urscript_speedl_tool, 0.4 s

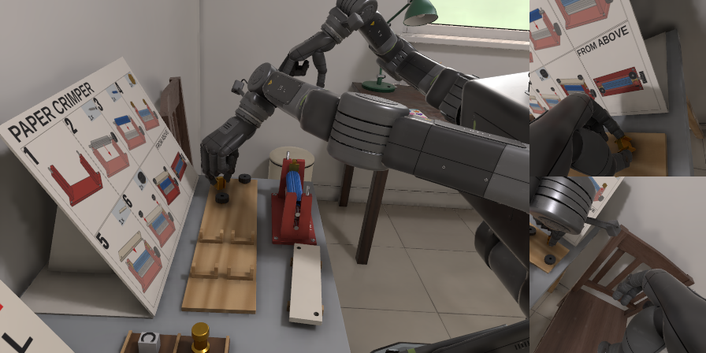R 105 236 947, 0 100 0, -100 0 1, 58, tips 15 10 124, 23 83 125, 7 83 125, -10 40 66, -22 39 59. L -73 388 753, 0 100 0, 85 0 53, 8, tips 15 -29 125, 16 -60 126, 7 -44 74, -10 -40 66, -21 -39 59. Base. Camera 423, 3 45 89, 100 -7 0

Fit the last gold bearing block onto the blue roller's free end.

speedl(in_tool([0.000, 0.000, 0.000, 0.00, 0.00, 0.00]), a=5) # right
rq_move(100) # right
set_thumb([0.000, 0.000, 0.000]) # right
set_index([0.000, 0.000, 0.000]) # right
set_middle([0.000, 0.000, 0.000]) # right
set_ring([0.000, 0.000, 0.000]) # right
set_little([0.000, 0.000, 0.000]) # right
speedl(in_tool([-0.013, 0.003, -0.041, -0.02, -0.02, 0.04]), a=5) # left
rq_move(255) # left
set_thumb([0.002, -0.022, -0.010]) # left
set_index([0.005, 0.024, -0.009]) # left
set_middle([0.000, 0.000, -0.009]) # left
set_ring([0.000, 0.000, -0.009]) # left
set_little([0.002, 0.000, -0.009]) # left
set_base([0.000, 0.000, 0.000])
